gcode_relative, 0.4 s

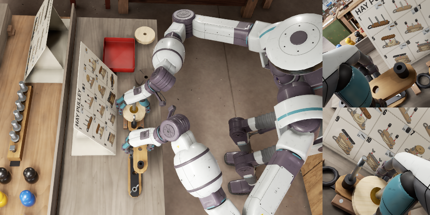R 750 1 43, -1 0 -100, 100 -1 -1, 102, tips 21 -4 153, 33 117 155, 9 119 154. L 729 244 155, 0 0 -100, -100 -1 0, 49, tips 22 -22 153, 34 -92 155, 9 -92 155. Base. Camera 779 853 1507, -9 -51 -86, -100 4 8

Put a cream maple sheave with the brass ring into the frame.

T1 G91 G1 X0.3 Y0.1 Z5.4 A0.0 B0.0 C0.0 S110.1
T1 M100 (thumb) 0.2 -11.4 -0.8
T1 M100 (index) 0.6 8.3 -0.1
T1 M100 (middle) -0.2 9.6 -0.5
T2 G91 G1 X0.0 Y0.0 Z0.0 A0.0 B0.0 C0.0 S34.4
